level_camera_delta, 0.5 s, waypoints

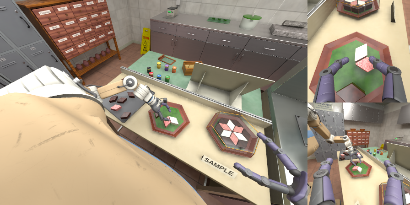R 294 331 74, -59 7 80, 81 2 59, 126, tips 0 -74 146, 0 74 147. L 93 562 337, 68 72 -16, -23 0 -97, 50, tips 0 34 146, 0 -32 147. Base. Head 44 52. Camera 631, 0 79 61, 100 0 0

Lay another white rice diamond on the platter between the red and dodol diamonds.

R499500500500500500500 L333498584500458497501t500500500 B500500500
